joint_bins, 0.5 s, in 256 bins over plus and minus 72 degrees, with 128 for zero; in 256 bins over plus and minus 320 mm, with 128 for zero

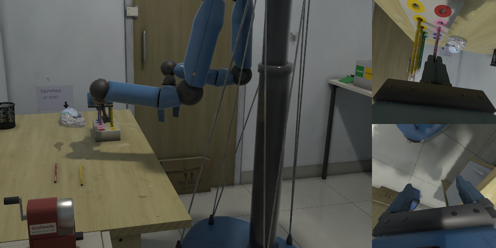R joints -15 -10 110 0 -100 34, 363 -139 41, 0 0 -100, 32 95 0, 94. L joints 14 5 91 58 -79 -77, 554 143 137, 44 -75 -49, 87 50 0, 6. Torso joints 694. Base. Camera -309 1665 576, 30 -91 -28, -95 -31 1

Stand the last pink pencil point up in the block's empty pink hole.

128 128 128 128 128 128 255 128 128 121 129 131 122 1 128 128 128 128
